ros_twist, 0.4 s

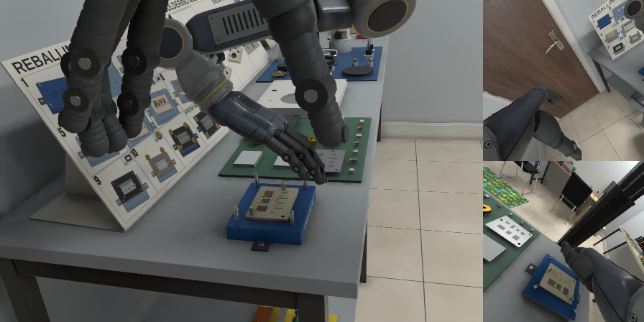R 455 -117 64, -3 0 -100, -100 -1 3, 14, tips 55 99 78, 21 125 114, 4 132 118, -17 132 109, -40 115 92. L 362 290 302, 0 0 -100, -100 0 0, 96, tips 15 12 123, 21 -106 124, 4 -106 125, -13 -107 122, -28 -104 102. Base. Camera 272 521 390, 30 -86 -41, -95 -29 -9

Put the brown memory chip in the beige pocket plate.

right_twist: {linear: {x: 0.000, y: 0.000, z: 0.000}, angular: {x: 0.00, y: 0.00, z: 0.00}}
right_gripper: {position: 0.000}
right_thumb: {thumb_x: -0.074, thumb_y: -0.098, thumb_z: -0.005}
right_index: {index_x: 0.000, index_y: -0.116, index_z: -0.001}
right_middle: {middle_x: 0.006, middle_y: -0.129, middle_z: -0.101}
right_ring: {ring_x: 0.013, ring_y: -0.159, ring_z: -0.112}
right_little: {little_x: 0.039, little_y: -0.164, little_z: -0.089}
left_twist: {linear: {x: 0.000, y: 0.000, z: 0.000}, angular: {x: 0.00, y: 0.00, z: 0.00}}
left_gripper: {position: 0.096}
left_thumb: {thumb_x: 0.000, thumb_y: 0.000, thumb_z: 0.000}
left_index: {index_x: 0.000, index_y: 0.000, index_z: 0.000}
left_middle: {middle_x: 0.000, middle_y: 0.000, middle_z: 0.000}
left_ring: {ring_x: 0.000, ring_y: 0.000, ring_z: 0.000}
left_little: {little_x: 0.000, little_y: 0.000, little_z: 0.000}
cmd_vel: {linear: {x: 0.000, y: 0.000}, angular: {z: 0.000}}
